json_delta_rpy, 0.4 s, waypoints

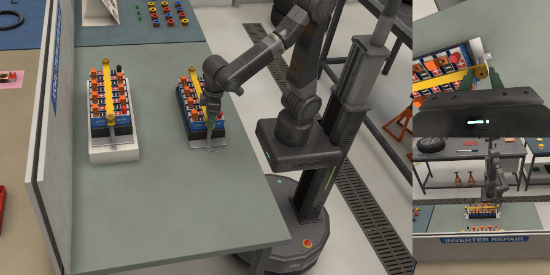R 438 61 113, 0 0 -100, 18 98 0, 36. Base. Camera 765 1121 1067, -21 -70 -68, -97 21 8

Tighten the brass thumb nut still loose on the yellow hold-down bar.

{"arm": {"position": {"x": 0.0, "y": 0.6, "z": 0.6}, "rotation": {"roll": 0.0, "pitch": 0.0, "yaw": 11.5}, "grip": 0.00}}
